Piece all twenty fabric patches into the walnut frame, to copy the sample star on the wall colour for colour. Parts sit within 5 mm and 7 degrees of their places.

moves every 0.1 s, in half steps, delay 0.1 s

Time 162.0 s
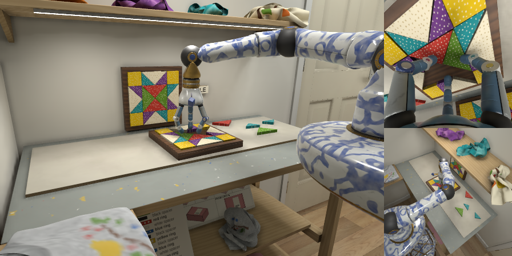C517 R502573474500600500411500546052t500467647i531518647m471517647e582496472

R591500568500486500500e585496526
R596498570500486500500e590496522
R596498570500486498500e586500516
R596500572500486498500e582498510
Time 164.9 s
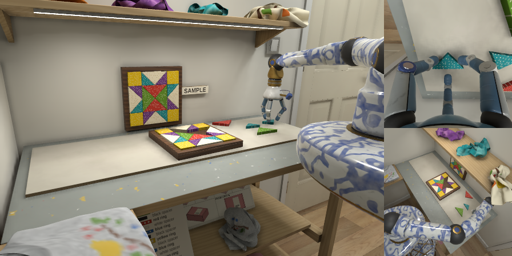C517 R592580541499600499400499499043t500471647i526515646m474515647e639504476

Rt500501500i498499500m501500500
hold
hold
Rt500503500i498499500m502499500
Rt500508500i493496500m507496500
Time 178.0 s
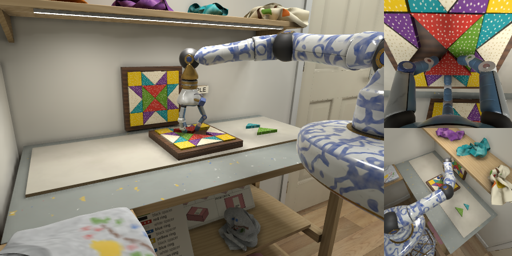C517 R498575481500600499400500498043t500470646i526514646m475514646e578500470

Rt500498500i501501500m498501500
Rt500498500i502501500m498501500
hold
hold
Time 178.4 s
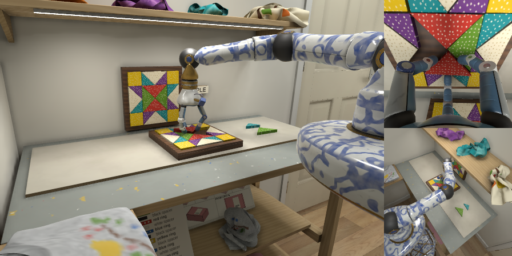C517 R498575481500600499400500498047t500468646i527515647m473515647e578500470

hold
R510494506500504500500
R526484517502514500500
R549482531500524500500i501501500m499501500e548486519
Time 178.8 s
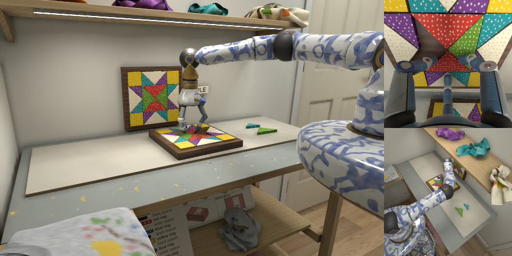C517 R499575481500600499400500499048t500467646i528516647m472515647e579500470

R569490544500534500500t500499500e563494525
R583496556500544500500m499501500e577494526
R597498562500550500500e583490524
R603500566498552500500e588488518
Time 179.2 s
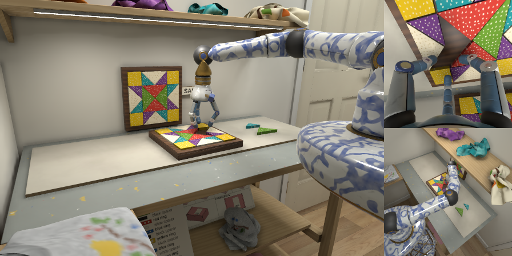C517 R513572491499600500403499524050t500467646i529516647m472516647e592497475

R603500566498552500500e584486512
R603500566500552500500e580490508
R605500566500552498500e576494504
R603500566498552498500e568496499
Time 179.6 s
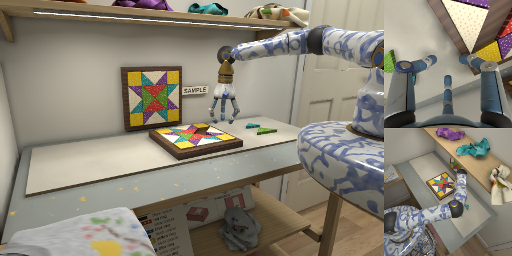C517 R535572505499600500420499560051t500466646i529516647m471516647e612495478

R605500568500554500500e566496497
R595500562500548500500e556498495
R581502550500540498500e542500495
R557504537500530498500e530502495
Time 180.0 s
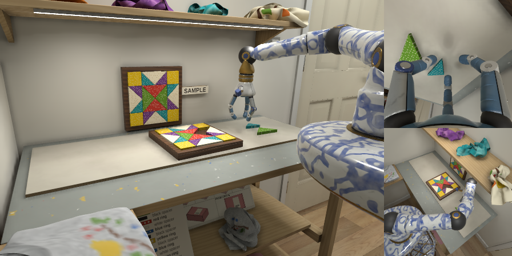C517 R557572520499600500449500586051t500466646i529516647m471516647e626494478

R536506523500518500500
R516506510500508500500
R506506504
hold
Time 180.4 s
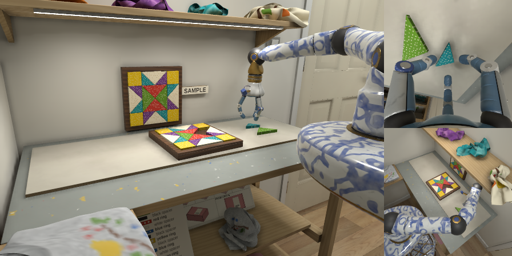C517 R566574525499600500463500593051t500466646i529516647m471516647e630495477

hold
hold
hold
R500520498t500502500i497499500m503499500
R498538498t500505500i495498500m504498500
